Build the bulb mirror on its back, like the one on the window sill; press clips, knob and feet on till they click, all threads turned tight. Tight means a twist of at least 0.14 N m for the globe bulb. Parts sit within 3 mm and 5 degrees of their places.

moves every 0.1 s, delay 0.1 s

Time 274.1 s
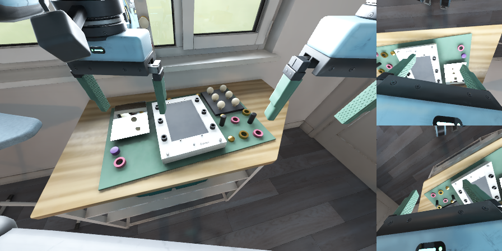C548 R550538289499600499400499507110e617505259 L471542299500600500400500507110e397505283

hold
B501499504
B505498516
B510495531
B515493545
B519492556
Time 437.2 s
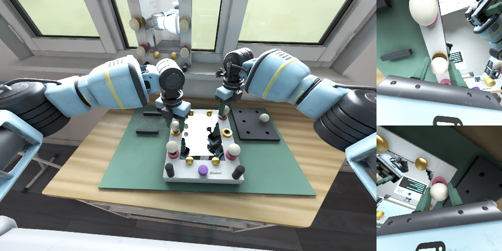C548 R541595356500600499584500553039e580543291 L486595333500600500592500461047e416543299

R500500501501551500500 L500500500500448500500e500500500
R500500501500551499500 L500500500500448500500
R501500501500551499500e499497500 L500500500500448500500
R501500501500551499500 L500501500500448500500
R501500501500551499500 L500501500500448500500e500499500
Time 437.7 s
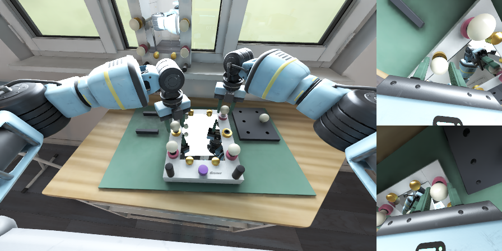C548 R540595356500600499593500462039e580543291 L486595333501600500584499555047e416544299

R501500501500551499500 L500500500500448500500
R501500500500551499500 L500500500500448500500
R501500500500551499500 L500501500499448500500e500500500
R501500500500551500500 L500500500499448500500
R501500500500551500500 L500499500500448500500
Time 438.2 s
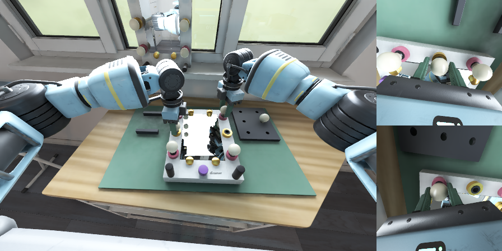C548 R540595356500600499523499403039e580543291 L486595332501600500501500600047e416544299

R501500500500551499500 L500500500500448500500e500500500
R501500500500548499510 L500500500500448500500
R501500500500529500508 L500500500500448500500
R501500500500505500500 L500501500500448500500e500500500
R500501500500479500500 L500500500500448500500
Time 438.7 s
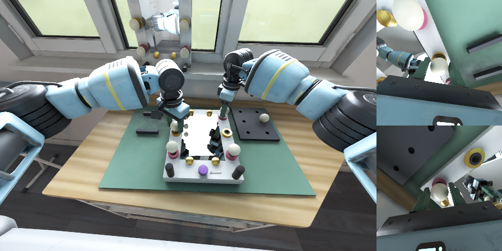C548 R541595356500600499452499412047e580544291 L486596332501600500418501557047e416545299

R499501500500459500500 L500499500500448500500
R499500500500451500500 L500500500499448500500e500501500
R500500500500449500500 L500500500500448500500
R500500500500449500500 L500500500500448500500
R500500500500449500500 L500500500500448500500e500500500
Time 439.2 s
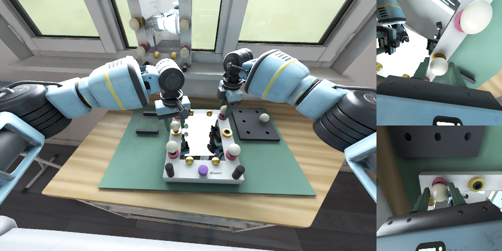C548 R541596356500600499528499404047e580544291 L486595332501600500407501463047e416545299

R500500500500449500500 L500500501500448500500
R500500500500449500500 L500500500500448500500
R500500500500449500500 L500500500500448500500e500500500
R500499500500449500500 L500500500500452500488
R500499500500449500500 L500500500500471500500
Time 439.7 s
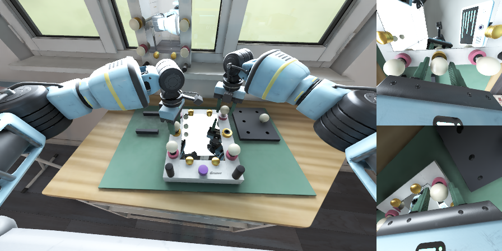C548 R541596356500600500595499468047e580543291 L486595333500600500478500402047e416545299

R500500500499450500500 L500500500500495500500
R500500500499450500500 L500500500500523500500
R500500500500449500500 L500500500500544500500e500498500
R500500500500449500500 L500500500500554500500
R500500500500449500500 L500500500500555500500
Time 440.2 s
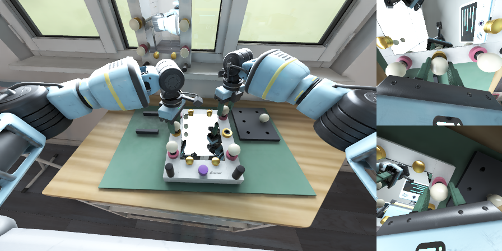C548 R541596356501600499581500559047e580543291 L486595333501600500452500412038e416545299

R500500500500449500500 L500500500500555500500e500498500
R500500500500449500500 L500500499500556500500
R500500500500449500500 L500500499500556500500
R500500500499449500500 L500500499500555500500e499497500
R500500500499450500500 L500500499500555500500
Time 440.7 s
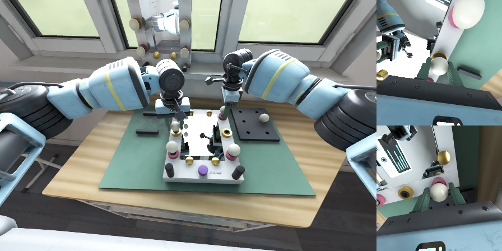C548 R541596356501600500498500600047e580543291 L486596333501600500400501497038e416545299

R500500500500450500500 L500500499500556500500
R500499500500449500500 L499500499500556500500
R500499499500452500489 L499500499500556500500e499498500
R500500499500471500500 L499500499500555500500
R500500500500495500500 L499500500500555500500
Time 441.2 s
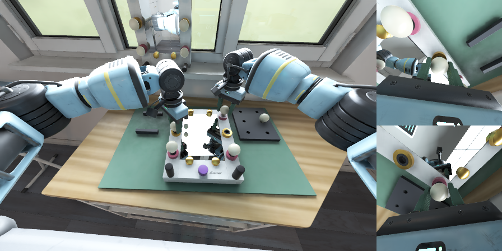C548 R540595356500600500421500561039e580542291 L486595332501600500447500585038e416544299

R500500500500521500500 L499500500500556500500e500498500
R500500500500541500500 L499500500500555500500
R500500500500550500500 L499500500500549500500
R500500500500551500500 L499500500500541500500
R500500500500551500500 L500500500500533500500
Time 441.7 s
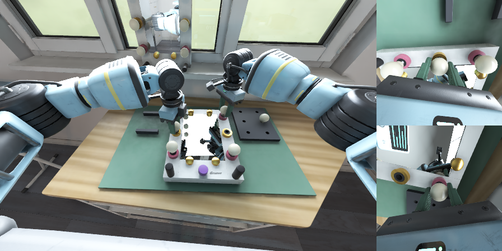C548 R541596356501600499467501594039e580543291 L486596333501600500538500592039e416544299

R500500500500547500500 L501500500500526500500e500497500
R500500500500530500500 L501500499500516500500
hold
hold
L500500500
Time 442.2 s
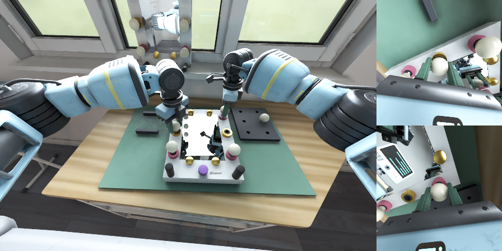C548 R541595356500600499522501598039e580543291 L486595332501600500564500577038e416543299

R500500500500503500500 L500500500500501500512
R500500500500521500500
R500500500500540500500
R500500500501549500500e501497500 L500499500
R500500500501551500500 L500496500
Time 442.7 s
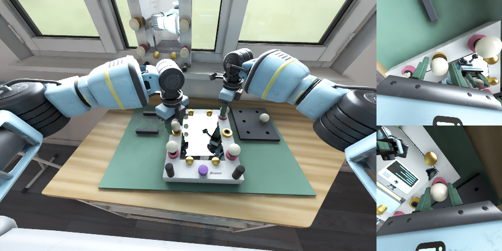C548 R541596356500600499558501582039e580543291 L486595332501600500565500576050e416543299

R500501500500551500500 L500489500
R501501500500551500500 L500482500500499500500
R501501500500551499500 L500475498500494500500
R501501500500551499500 L500471495500489500500
R500501500500551500500 L499472490500485500500
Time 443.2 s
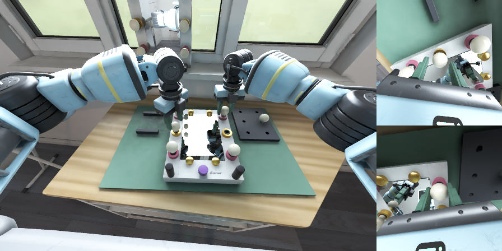C548 R541596356500600499600500500039e580543291 L486587332501600500560500580050e416540299

R500501500500551500500 L499477484500483500500
R500501500500551499500 L499485477500482500500
R501501500500551499500 L499492472500482500500e490493497
R501501500500551500500 L499499470499482500500e490496497
R501501500500551500500 L499503471499482500500e490499497
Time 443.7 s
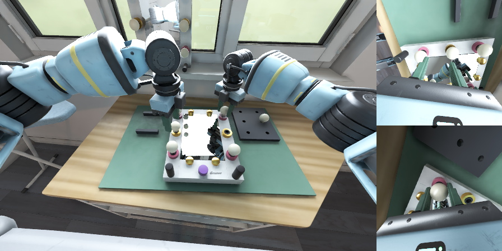C548 R541596356500600499557499418039e580544291 L486578320501600501532499595050e412534298

R501501500500551499500 L499505472499482500500
R501501500500551499500 L499507474499484500500
R501501500500551500500 L499509483500489500500
R501501500500547500509 L500509492500494500500
R501500500500528500500 L501506497
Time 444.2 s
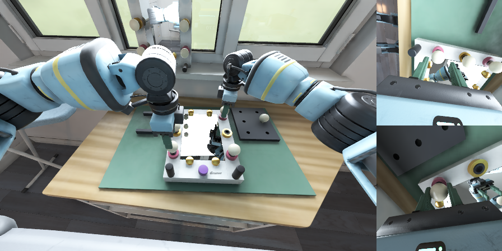C548 R541596356500600499459499409041e580545291 L485582308501600500504499600050e408536297

R500500500500505500500
R499499500500479500500 L500500500
R499500500500462500500
R500500500500471500500
R500500500500489500500
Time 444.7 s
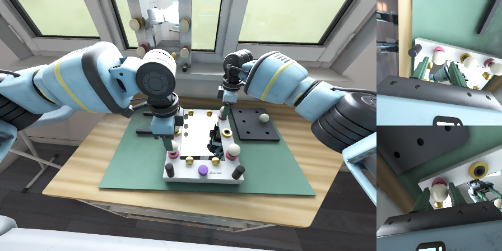C548 R541596356500600499485499401048e580545291 L485582308501600500504500600050e408536297

hold
hold
R500500500500479500500 L500509500
R500500500500457500500 L501519500500500501500
R500500500500449500500 L501524500
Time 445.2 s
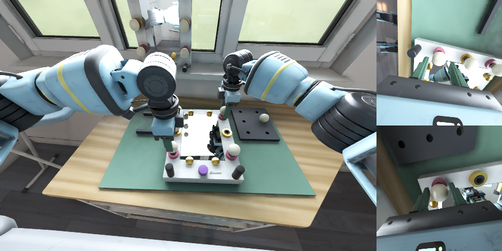C548 R541596356500600499520499402048e580545291 L485586308501600500504500600050e408539297

R500500500500448500500 L500524500
R500500500500448500500 L500516500
R500500500500448500500 L500508500500500500485
R500500500500448500500 L500502500500501500500
R500500500500448500500 L500500500500505500500
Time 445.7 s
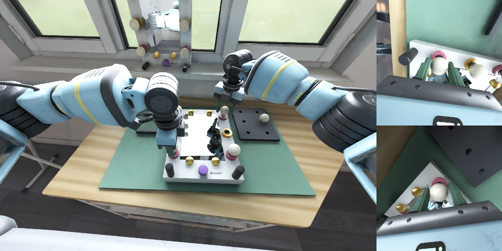C548 R541596356501600500593499462048e580544291 L485594308500600500505500600039e408543297

R500500500500448500500 L500500500500522500500e499497500
R500500500499448500500 L500500500500541500500
R500500500499448500500 L500500500500549500500
R500500501500448500500 L500500500500550500500
R500500500500448500500 L500500500500551500500e500499500
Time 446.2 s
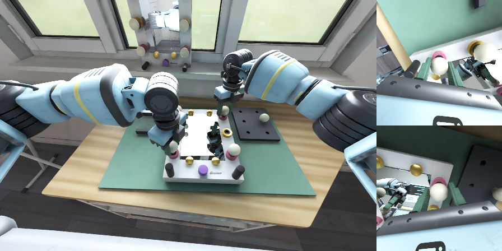C548 R541596356501600499588500547048e580544291 L485593307500600500560500580038e408542297

R500500500500448500500 L500500500500551500500
R500500500500448501500 L500500500500551499500
R500500500499448500500 L500500500500551499500e500499500
R500500500499448500500 L500500500500550500500
R499500500500448500500 L500500500500550500500
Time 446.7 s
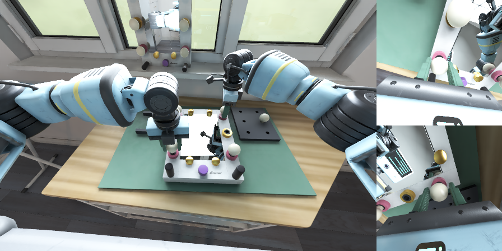C548 R541596356501600499500501600048e580543291 L485593307500600500599500488038e408542297

R500499500500448500500 L500500500500551500500
R500500500500448500500 L500500500500551500500e500499500
R500500500500448500500 L500500500500551499500
R500500500499448500500 L500500500500547499509
R501500500499448500500 L499500500500528500500
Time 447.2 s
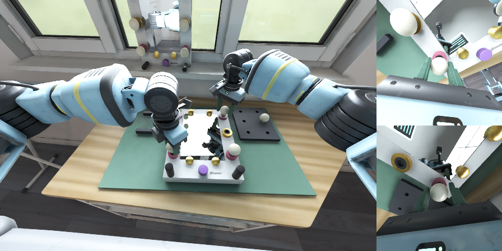C548 R540596356500600500423501564048e580543291 L485593307501600500556500417038e408542297

R500500500500448500500 L499500500500505500500
R500500500500448500500 L500500500500479500500e501497500
R500500500500452500488 L500500500500458500500
R500500500500471500500 L500500500500449500500
R500501500500494500500 L500501500500448500500e500499500
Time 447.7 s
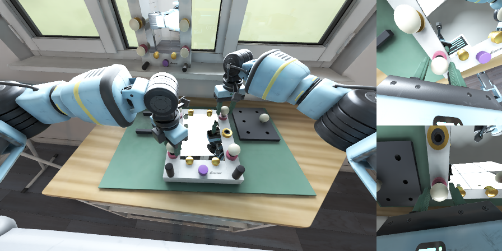C548 R541596356500600500402500478040e580543291 L485593308501600500575500434047e408542297

R500500500500522500500 L500500500500448500500
R500500500500545500500 L500500500500448500500
R500501500500554500500 L500500500500448500500e500499500
R500501500500555500500 L500500500500448500500
R501501500500556500500 L501500500500448500500
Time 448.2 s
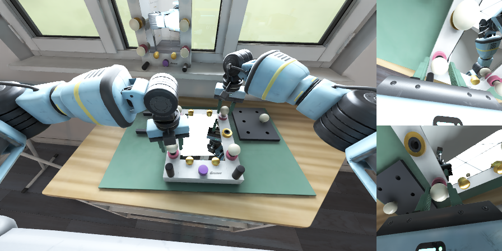C548 R541596356500600499408501538039e580543291 L485594308501600500597499526047e408543297

R500501500500556500500 L500500500499448500500e500499500
R500501500500556500500 L500500500499448500500
R500501500500555500500e501497499 L500500500500447500500
R501501500500555500500 L500500500500447500500
R501501500500555499500 L500500500500448500500e500498500
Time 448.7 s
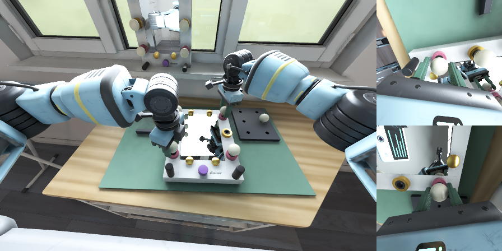C548 R540596356500600499487501599039e580543291 L485594308501600500532500595047e408543297

R501501500500556499500 L500500500500448500500
R500501500501556500500 L501500500500448500500
R500501500501556500500 L501500500499448500500e500499500
R501501500500555499500 L500500500499448500500
R501501500500555499500 L500500500500448500500
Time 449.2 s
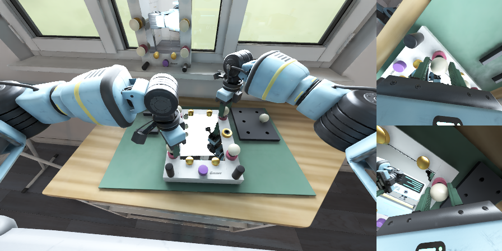C548 R540597356500600499585500553039e580543291 L485594308501600500432501573047e408542297

R501501500500554499500 L500500500500448500500e499499500
R501500500501548500500 L500500500500448500500
R500500500501541499500 L500500500500448500500
R500500500500533499500 L500500500499448500500e501499500
R500500500500526500500 L500500500499451500500
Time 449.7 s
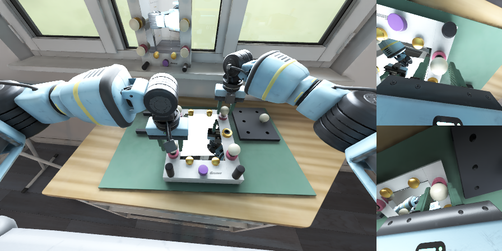C548 R540596356501600500598499479040e580544291 L485594307501600500400501494047e408542297

R501500500500515500500 L500500500500469500500
hold
R501500501500502500500
hold
R501500501500501500512 L500500500500496500500
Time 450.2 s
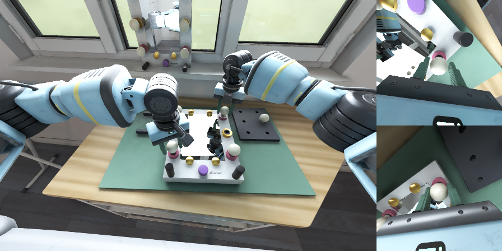C548 R541597356501600499592499462039e580544291 L485594308501600500409501458047e408542297

L500500501500478500500
L500500501500459500500e500498500
R499498500 L501500500500450500500
R499496500 L500500499500452500488
R499490500 L500500499500471500500
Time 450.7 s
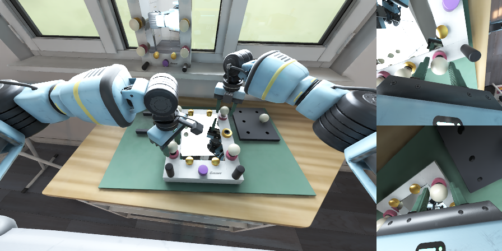C548 R541596356501600499592499461051e580544291 L485594308501600500449501414047e408542297

R500482500500499500500 L500500500500494500500
R501471500500495500500 L500500500500521500500e500497500
R503464500500491500504 L500500500500542500500
R513465500500487500500 L500500500500551500500
R524473500500484500500 L500500500500552500500
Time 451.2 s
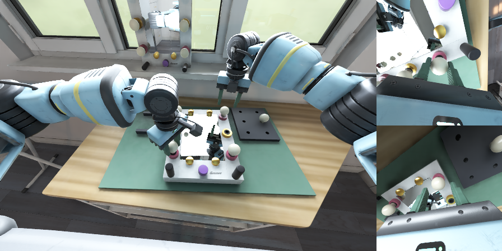C548 R542582357500600499596500470055e580538291 L485594308501600500430501429038e408542297

R534487500500482500500 L500500500500552500500e500499500
R538500499500482500500 L500500500500552500500
R540509499500483500500 L500500500500552500500
R539513500500483500500 L500500500500552500500e500499500
R538515500499482499500 L500500500500552500500
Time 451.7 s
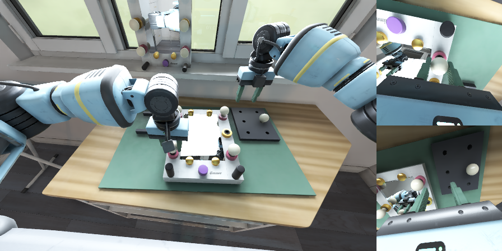C548 R563581356500600500600500506055e593536286 L485594308501600500404501528038e408542297

R538515500499482499500 L500500500500552500500
R538515500500482500500 L500500500500552500500
R538514499500483500500 L500500500500552500500e499499500
R536515499500483500500 L500500500500552500500
R532516500500485500500 L500500500500552500500
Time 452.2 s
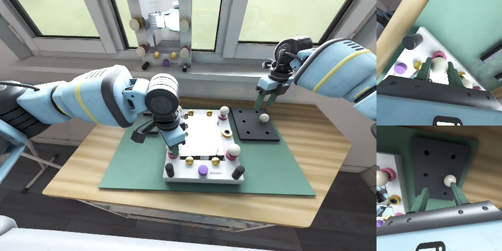C548 R582588356501600499593500535055e601539283 L485594308500600500460500592038e408542297

R520515500500490500500 L500500500500552499500e500499500
R508514500 L500500500500553499500
R501509500 L500500500500553500500
L500500500500552500500
L500500500500552500500e500498500
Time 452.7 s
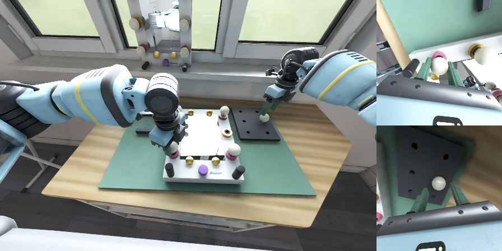C548 R589594355501600499588500547055e604542281 L485594307500600500562500578038e409543297

L500500500500548500500
L500500500500530500500
R500500500 L500500500500511499500
hold
hold
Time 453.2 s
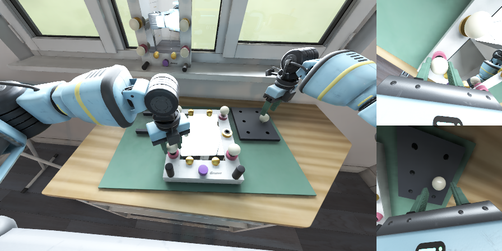C548 R589594356501600499589500547055e604543281 L485594307501600500591500541038e408542297

R500509500 L500500500500521500500
R500520499 L500500500501543500500e500499500
R500526499 L500500500500551500500
R500525499 L500500500500552500500
R500517500 L500500500500552499500e498499499
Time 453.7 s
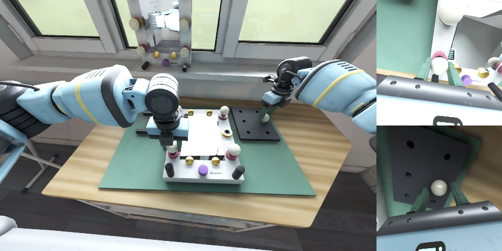C548 R589602355501600499589500546055e604546280 L485594307500600500598500483038e409542297

R500508500500499500479 L500500500500552499500
R500502500 L500500500500552500500
L500500500500549500509
L500500500500530500500
R500499500 L500500500500506500500
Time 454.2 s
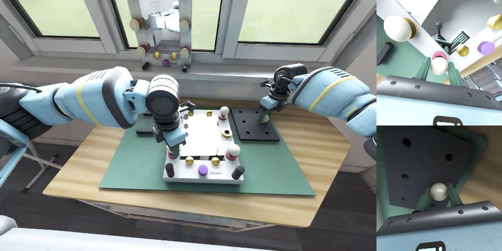C548 R589606355501600499588500547039e604548281 L485595308500600500546500411047e409544297

R500491500 L500501500500479500500e499497500
R498482499500499500500 L500500500500458500500
R486481494500493500500 L500499500500449500500
R473484487500487500500 L500500500500448500500e499499500
R466488483500483500500 L499501500500448500500
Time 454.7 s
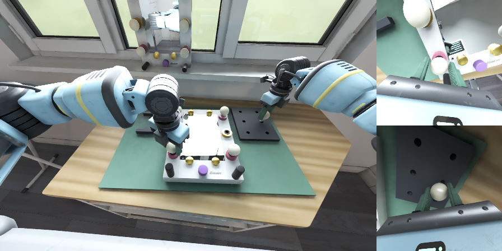C548 R585600353501600500585500553039e605546280 L485594308500600500587500451047e408543297

R464489482499481501500 L500500500500448500500
R462490482499481501500e499493501 L500499500500448500500
R462491482500481500500 L500500500500448500500e500498500
R462490481500481500500 L500500500500448500500
R462490481499481500500 L500500500500448500500
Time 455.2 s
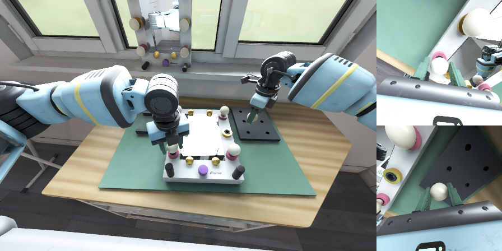C548 R563593343501600500558500582039e606542280 L485594308501600500584499554047e408542297

R463491482499481500500 L500500500500448500500e500499500
R463491482500481500500 L500500500500448500500
R464492482500482501500 L500500500500448500500
R466494483499483501500 L500500500500448500500e500499500
R477500489499488500500 L500500500500448500500
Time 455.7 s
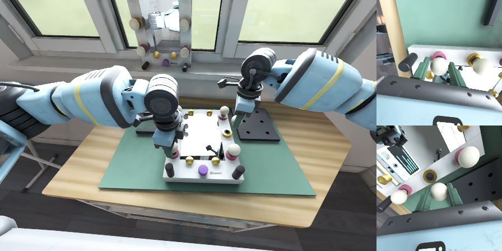C548 R543589333501600499526501596039e600541283 L485594308501600500502500600047e408543297

R488506494500494500500 L500500500499448500500
R496506498500498500500 L500500500499448500500e500499500
R499502499 L501500500500448500500
L500500500500448500500
R500500500 L500500499500452500500
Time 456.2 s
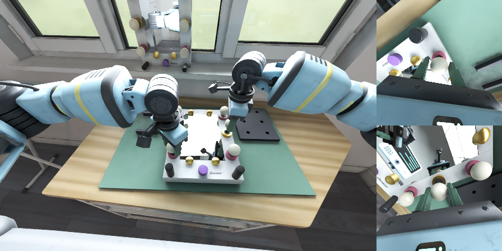C548 R540590332501600499521500598039e598541284 L485594308501600500424500566047e408542297

L500500500500470500500e500498500
L500500500500489500500
hold
hold
R500503500 L500500500500479500500
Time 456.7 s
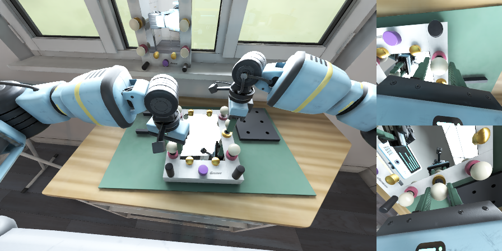C548 R540590332501600499521501598039e599541284 L485594308501600500406501534047e408542297

R500505500 L500500500500457500500
R500506500 L500500500500449500500e500499500
R500505500 L500500500500448500500
R500506500500500501500 L500500500500448500500
R500506500500503501500 L500500500500448500500e500499500
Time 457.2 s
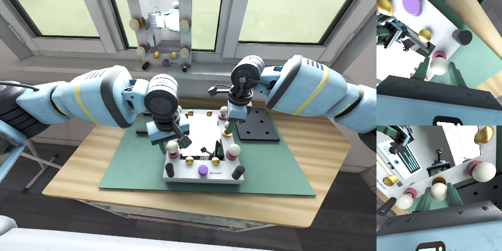C548 R540593332501600499521501598039e599543284 L485594308501600500410501456047e408542297

R500503500500521500500 L500500500500448500500
R500503500500541500500 L501500500500452500488
R500503500500550500500 L500501500500470500500
R501503500500552500500 L500500500500494500500
R501503500500553499500e500499500 L500500500500521500500e499497500
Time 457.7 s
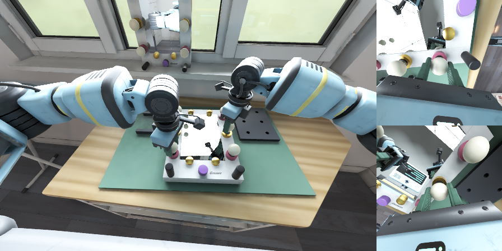C548 R539594332500600499572500569039e599544284 L485594308501600500464501407038e408543297

R500503500500553499500 L500500500500542500500
R500503500500552500500 L500500500500551500500
R500503500500552500500 L500500500500552500500e500499500
R500503500500552499500 L500500500500552500500
R500503500500552499500 L500501500500553500500
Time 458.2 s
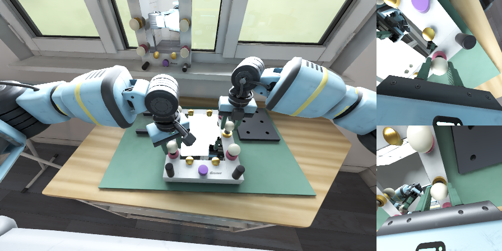C548 R539594332500600499595500470039e599544284 L485594308501600500405501470038e408542297

R500503500500552500500e500499500 L500501500500553500500
R500503500500553500500 L500501500500552500500
R500503500499553499500 L500501500500552500500e500498500
R500503500499552500500 L500501500500552500500
R500503500500552500500 L500501500500552500500
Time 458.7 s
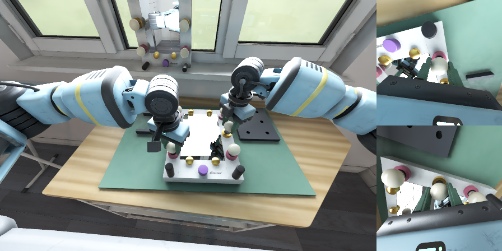C548 R540594332500600499529499404039e599544284 L485595308501600500422500563038e408542297

R500503500500549499500 L500501500500548500500
R500503500500531500500 L500500500500530500500
R500503500500511500500 L500500500500511500500
hold
hold
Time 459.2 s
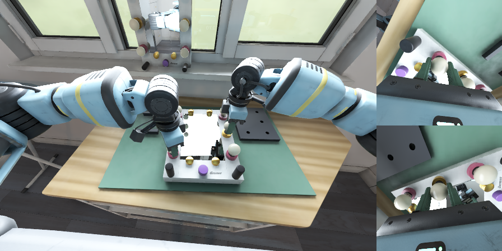C548 R540594331500600499483499401039e599544284 L485595307501600500459500591038e408543297

R500500500
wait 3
R500502500500499500510 L500500500500522500500
R500503500500495500509 L500501500500544500500
R500503500500477500500 L500501500500551500500
R500500500500459500500 L500501500500551500500e500498500
R500500500500450500500 L500501500500552500500
